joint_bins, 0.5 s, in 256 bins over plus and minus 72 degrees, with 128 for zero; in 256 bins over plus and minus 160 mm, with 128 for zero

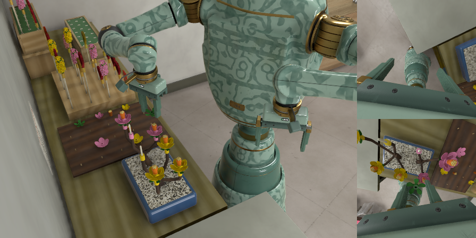R joints 76 38 -66 116 134 -137 124, 406 -159 286, -1 0 -100, 3 -100 0, 43. L joints 107 60 -108 143 -122 97 -103, 294 222 261, 0 1 -100, 41 -91 -1, 110. Torso joints 387. Base. Camera 1011 473 949, -59 -51 -63, -62 79 -6

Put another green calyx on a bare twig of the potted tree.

135 98 131 77 119 122 97 95 128 128 128 128 128 128 128 255 128 128 128 128
